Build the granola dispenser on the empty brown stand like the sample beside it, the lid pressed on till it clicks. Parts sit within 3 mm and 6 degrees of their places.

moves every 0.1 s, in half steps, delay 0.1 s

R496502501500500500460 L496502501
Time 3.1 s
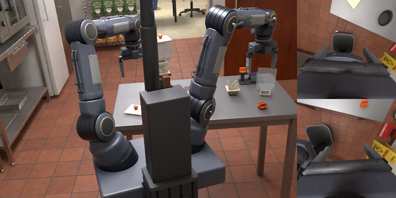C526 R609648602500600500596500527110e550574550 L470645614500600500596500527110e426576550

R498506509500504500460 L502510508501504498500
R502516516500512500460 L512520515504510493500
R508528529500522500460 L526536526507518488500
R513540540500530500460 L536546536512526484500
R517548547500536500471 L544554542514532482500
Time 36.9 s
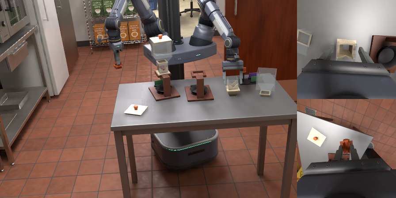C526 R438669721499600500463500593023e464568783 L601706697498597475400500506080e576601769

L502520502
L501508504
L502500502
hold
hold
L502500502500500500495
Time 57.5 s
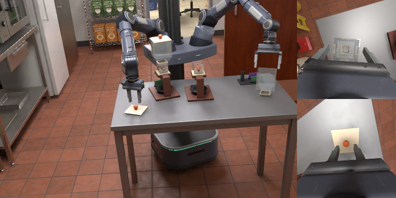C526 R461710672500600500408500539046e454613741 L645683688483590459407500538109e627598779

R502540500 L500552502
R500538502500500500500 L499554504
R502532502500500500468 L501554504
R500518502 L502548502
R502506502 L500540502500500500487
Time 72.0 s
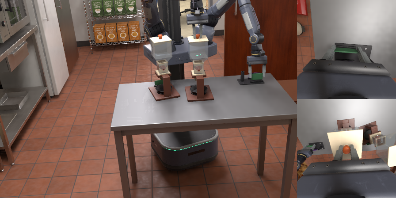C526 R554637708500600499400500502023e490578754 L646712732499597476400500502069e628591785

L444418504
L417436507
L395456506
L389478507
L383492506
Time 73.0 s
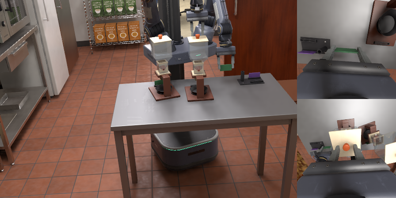C526 R553630708500600499400500502044e491577756 L594697734500597476400500502069e587574792

R478418496500494500500e504498503 L382506508
R458426488500492500500 L382506508
R431474479500490500500 L383504506
R414526473500490500500 L387506503
R412562473502490500500 L407526486
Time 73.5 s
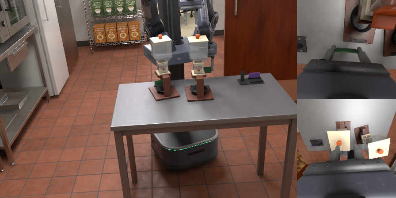C526 R542618704501600499400501495044e488576757 L566698736500597476400500502069e568576794

R419570476502490500500 L435546469
R423576475500490502500 L466550467
R425570477500490502500 L489540473
R434544483500492500500e465510501 L500520488500502502500
R448518486
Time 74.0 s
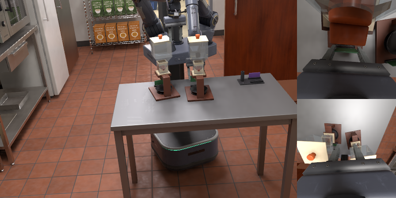C526 R519637696500600500401500485044e473577760 L553709729499597476400500502069e556587787

R469504494500498500500
L502498502
hold
hold
R502498502
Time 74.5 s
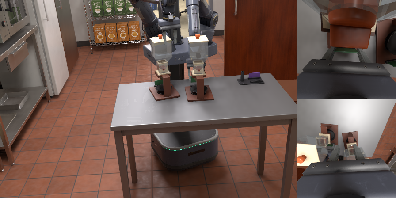C526 R515638695501600500401501484044e471578760 L554709729499597476400500502069e557587787

hold
R504498503
hold
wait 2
L504512503
L506522503
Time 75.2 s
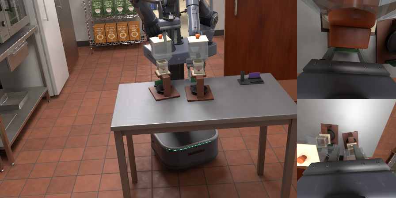C526 R515638695500600500401501484044e472578760 L554709729499597476400500502069e557587787

L506522503498500500500
L504514501
L502510502
L502508502
hold
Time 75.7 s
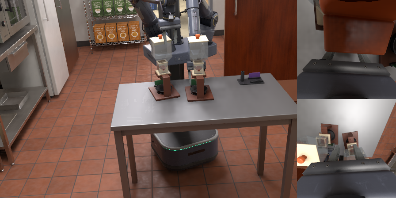C526 R515638695500600500401501484044e472578760 L554714729499597475400500502069e557590784

hold
hold
L502506502
L502512502500500500513
L502510502
L502504502
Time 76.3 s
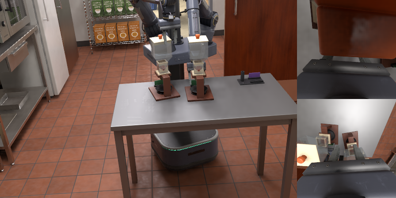C526 R515638695500600500401501484044e472578760 L554716729499597475400500503069e557591783

hold
hold
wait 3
L502496502
L501480506
L502462511
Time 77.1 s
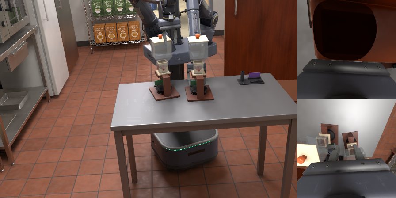C526 R515638695500600500401501484044e472578760 L554715729499597475400500502082e557591784

L501442516
L504436523
L519444540
L535462560500498500500
L548478577
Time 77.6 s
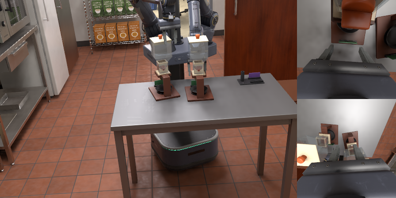C526 R515638695501600500401501484044e472578760 L557702736499597475400500502082e559581793

L553492584
L544492569
R502498502 L527486548502498498500
L514488525
hold
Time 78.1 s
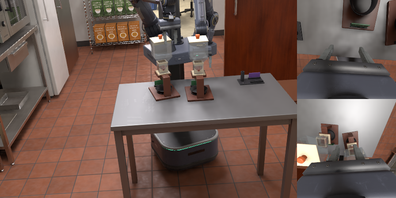C526 R516638695500600500401501484044e472578760 L567699752500597476400500501082e567572801

L502498502500500500500
hold
hold
hold
hold
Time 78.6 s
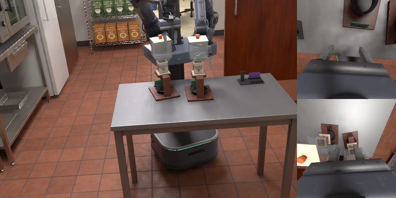C526 R516638695500600500401501484044e472578760 L567698752500597476400500501082e568572802

hold
hold
hold
hold
hold
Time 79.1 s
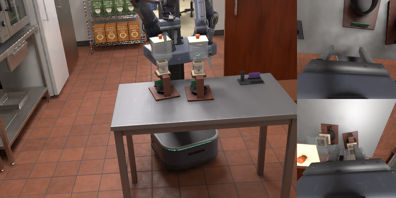C526 R516638695500600500401501484044e472578760 L567698752500597476400500501082e568572802

done
